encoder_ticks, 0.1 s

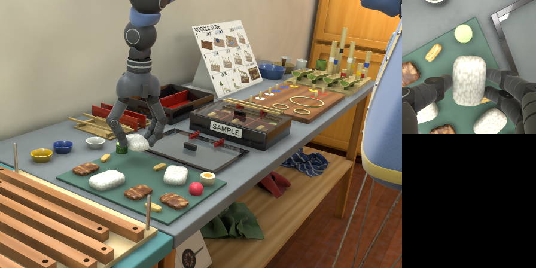R joints 105 12 -115 101 -66 10 -50, 715 72 75, 0 0 -100, -67 -75 0, 46, tips 0 -35 176, 15 33 178, -15 34 178. Torso joints 657. Camera 196 1080 520, 30 -89 -35, -93 -35 8
3248,2180,745,3198,1292,2166,1482,46,0,-35,176,15,33,178,-15,34,178,657

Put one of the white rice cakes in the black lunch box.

3272,2237,736,3222,1288,2179,1406,31,0,-32,176,15,30,178,-15,31,177,657
